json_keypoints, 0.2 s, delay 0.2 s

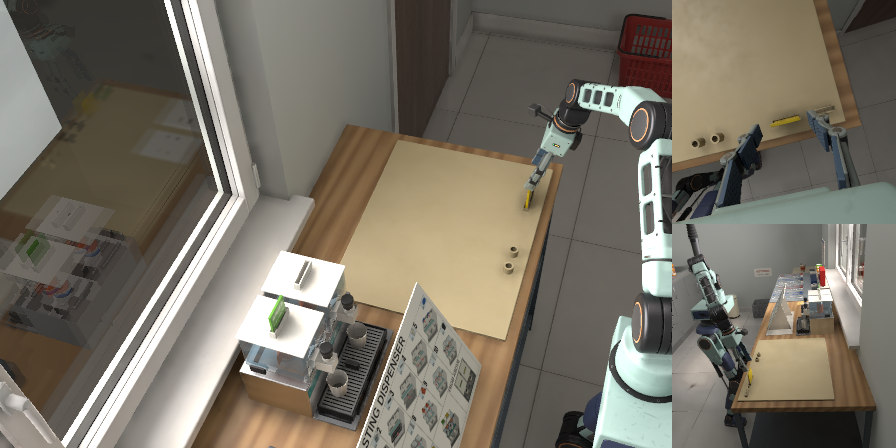R 351 -571 126, 29 0 -96, 0 -100 0, 80. Base. Camera 204 891 1583, 29 -59 -75, -93 -36 -8
{"arm": {"points": [315.9, -571.2, 240.9, 351.4, -520.9, 126.4, 351.1, -620.8, 126.0]}, "base": [0.0, 0.0, 0.000]}

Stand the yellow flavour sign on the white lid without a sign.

{"arm": {"points": [316.1, -570.1, 237.6, 351.5, -520.6, 122.8, 351.2, -620.4, 123.1]}, "base": [0.0, -0.1, 0.000]}
